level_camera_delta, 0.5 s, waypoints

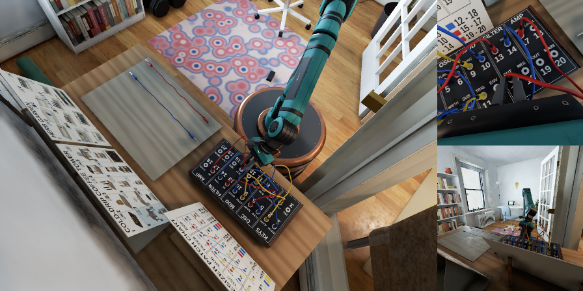R 169 1011 414, -51 82 -27, -47 0 88, 12. Base. Camera 1113, 5 89 44, 100 -6 0

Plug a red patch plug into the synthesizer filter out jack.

R500524500500500499488 B500500500
